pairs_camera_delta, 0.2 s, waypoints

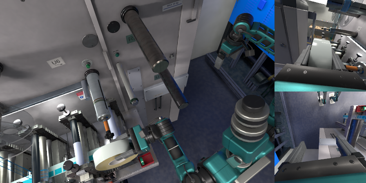R 428 -148 843, 11 53 84, -85 49 -20, 94. L -81 227 677, -91 42 2, -35 -77 54, 55. Camera 2065, -11 -53 -84

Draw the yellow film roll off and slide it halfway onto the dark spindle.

R: position x=+2 y=-1 z=+0 rotation rx=+0.0 ry=-0.1 rz=+0.0 | L: position x=+41 y=-3 z=-8 rotation rx=-2.2 ry=-6.4 rz=+4.4 grip=-10
